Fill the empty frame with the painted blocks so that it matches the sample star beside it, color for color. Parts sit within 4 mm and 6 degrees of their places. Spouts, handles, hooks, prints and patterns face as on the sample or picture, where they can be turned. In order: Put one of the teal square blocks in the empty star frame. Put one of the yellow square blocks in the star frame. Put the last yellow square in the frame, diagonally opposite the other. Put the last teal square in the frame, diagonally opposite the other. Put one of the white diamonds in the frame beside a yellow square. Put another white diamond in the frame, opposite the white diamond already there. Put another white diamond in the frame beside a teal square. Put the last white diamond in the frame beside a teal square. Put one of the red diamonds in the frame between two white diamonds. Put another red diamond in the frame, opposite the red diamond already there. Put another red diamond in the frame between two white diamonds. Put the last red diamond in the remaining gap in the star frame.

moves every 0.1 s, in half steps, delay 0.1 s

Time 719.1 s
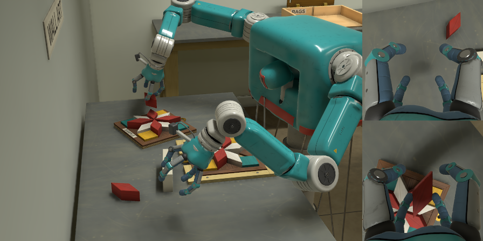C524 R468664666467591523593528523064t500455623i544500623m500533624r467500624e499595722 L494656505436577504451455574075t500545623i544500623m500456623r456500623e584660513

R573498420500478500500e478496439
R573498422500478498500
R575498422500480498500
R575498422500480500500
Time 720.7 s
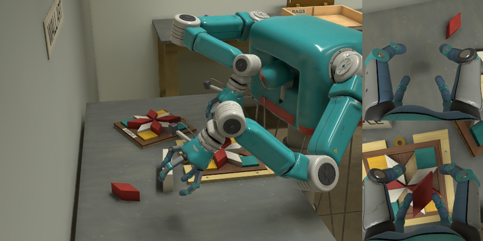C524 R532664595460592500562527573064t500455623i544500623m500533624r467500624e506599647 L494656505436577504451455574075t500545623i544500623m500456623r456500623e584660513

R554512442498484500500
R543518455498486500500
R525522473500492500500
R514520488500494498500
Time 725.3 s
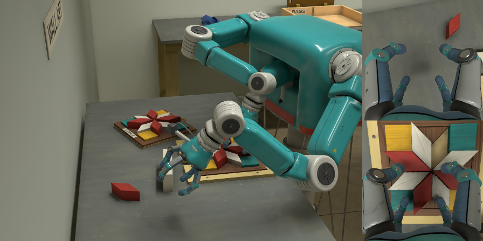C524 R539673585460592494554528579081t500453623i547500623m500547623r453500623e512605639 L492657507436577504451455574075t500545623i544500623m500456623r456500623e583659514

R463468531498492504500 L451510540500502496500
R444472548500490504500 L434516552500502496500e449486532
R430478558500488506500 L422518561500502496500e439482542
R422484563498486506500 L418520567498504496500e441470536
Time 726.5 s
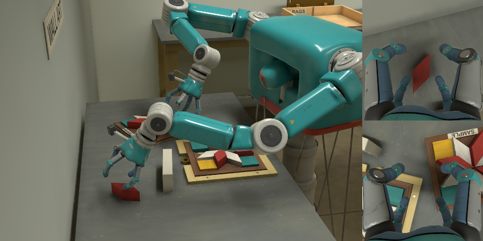C524 R491663622454586479526536590081t500453623i547500623m500547623r453500623e494591698 L454672536443582507451459577075t500545623i544500623m500456623r456500623e556643533

R422486565498486506500
R420484567498486506500 L502496502
R420484565498486506500e531488587
R426486562496486504500e532490573
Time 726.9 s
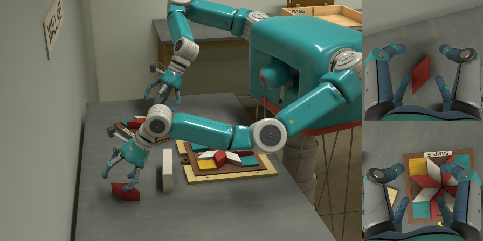C524 R473660636453584473515538591081t500453623i547500623m500547623r453500623e499589719 L454673536443582507451459577075t500545623i544500623m500456623r456500623e556643533

R432486556496488504500e530494561
R442488550498490504500e523498543
R453490538498492504500e517500529
R469492527498494502500
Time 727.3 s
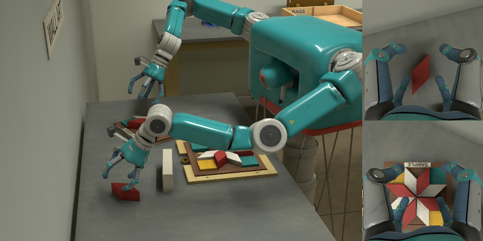C524 R460658647453582467507540591081t500453623i547500623m500547623r453500623e504588730 L454673536443582507451459577075t500545623i544500623m500456623r456500623e556643533

R481494519
R490496508
R498496502
hold
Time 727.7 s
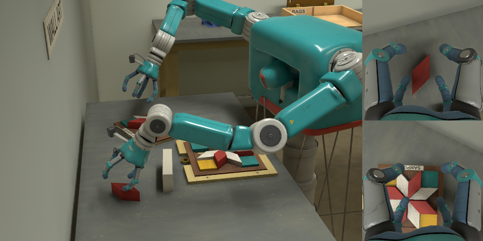C524 R457658649454582466506541591081t500453623i547500623m500547623r453500623e505588731 L454673536443582507451459577075t500545623i544500623m500456623r456500623e556643533

hold
L502504500
L500510498
R502498500 L500516498
L502516498
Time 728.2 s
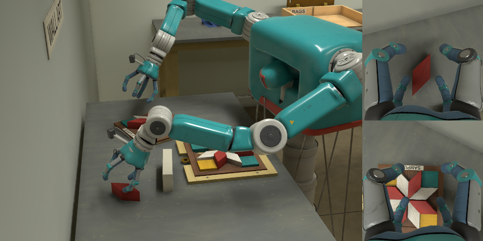C524 R457657649454582466506541591081t500453623i547500623m500547623r453500623e505588731 L454675535443582507451459577075t500545623i544500623m500456623r456500623e556643533

L502514498
L502506500
hold
hold
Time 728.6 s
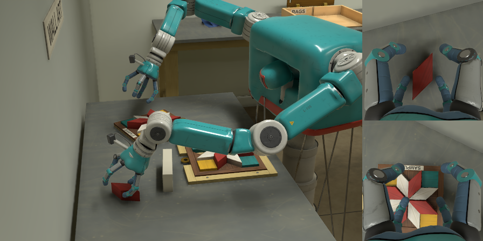C524 R457658649454582466506541591081t500453623i547500623m500547623r453500623e505588731 L454678535443582507451459577075t500545623i544500623m500456623r456500623e556644533

hold
Lm500511500r511500500
hold
hold
hold
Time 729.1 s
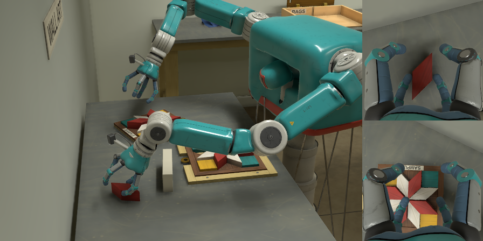C524 R457658649454582466506541591081t500453623i547500623m500547623r453500623e505588731 L454678535443582507451459577066t500545623i544500623m500465623r465500623e556644533

Lm500503500r503500500
Lm500504500r504500500
Lm500506500r505500500
Lm500506500r506500500
Lm500507499r507500499
hold
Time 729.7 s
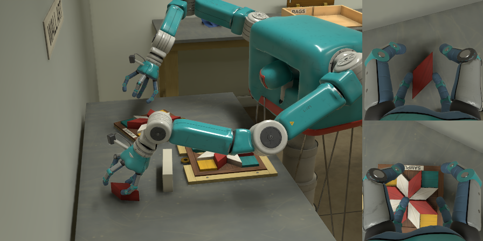C524 R457658649454582466506541591081t500453623i547500623m500547623r453500623e505588731 L454678535443582507451459577065t500545623i544500623m500467624r466500624e556644533

hold
L502486500
L502470502
L508450506498498500500e501484480
L517436515498494500500
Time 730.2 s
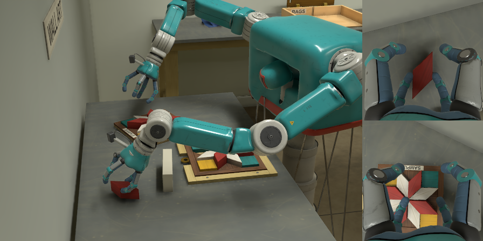C524 R457658649454582466506541591081t500453623i547500623m500547623r453500623e505588731 L454674535443582507451459577065t500545623i544500623m500467624r467500624e556642531

L535430531500492500500
L552434548502492500500
L564446560500492500500
L572458568500492500500e519518483
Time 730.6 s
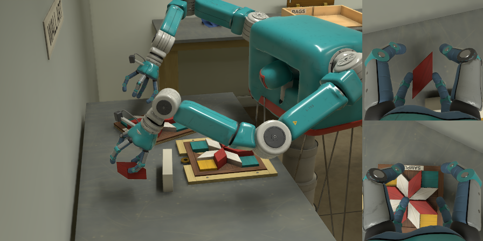C524 R457658649454582466506541591081t500453623i547500623m500547623r453500623e505588731 L462660543443582503446459574065t500545623i544500623m500467624r467500624e559645528

L576472572500492500500e519512477
L576482574500492500500e515500473
L576488576500492500500e511486472
L579492577502492500500e503474474
